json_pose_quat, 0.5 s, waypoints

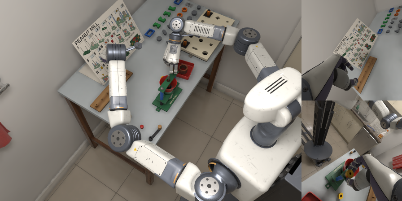R 578 -201 189, 0 0 -100, -52 86 0, 23, tips 15 28 124, 24 67 125, 6 66 125, -10 43 56, -22 42 51. L 728 44 303, 0 1 -100, -94 33 0, 15, tips 15 -25 125, 15 -68 125, 6 -43 74, -10 -40 66, -21 -40 59. Base. Camera 45 480 1268, 38 -36 -85, -71 -70 -2
{"right": {"position": [0.578, -0.201, 0.189], "rotation": [0.001, 0.269, -0.963, 0.000], "gripper": 0.023, "thumb": [0.015, 0.028, 0.124], "index": [0.024, 0.067, 0.125], "middle": [0.006, 0.066, 0.125], "ring": [-0.010, 0.043, 0.056], "little": [-0.022, 0.042, 0.051]}, "left": {"position": [0.728, 0.044, 0.303], "rotation": [0.003, -0.579, 0.816, 0.001], "gripper": 0.015, "thumb": [0.015, -0.025, 0.125], "index": [0.015, -0.068, 0.125], "middle": [0.006, -0.043, 0.074], "ring": [-0.010, -0.040, 0.066], "little": [-0.021, -0.040, 0.059]}, "base": [0.000, 0.000, 0.000]}

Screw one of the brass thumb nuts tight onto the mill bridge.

{"right": {"position": [0.578, -0.201, 0.181], "gripper": 0.008, "thumb": [0.017, 0.043, 0.120], "index": [0.023, 0.059, 0.123], "middle": [0.006, 0.061, 0.123], "ring": [-0.011, 0.043, 0.056], "little": [-0.021, 0.041, 0.051]}, "left": {"position": [0.728, 0.043, 0.303], "rotation": [0.002, -0.578, 0.816, -0.001], "gripper": 0.016, "thumb": [0.015, -0.026, 0.125], "index": [0.015, -0.069, 0.125], "middle": [0.006, -0.044, 0.074]}, "base": [0.000, 0.000, 0.001]}
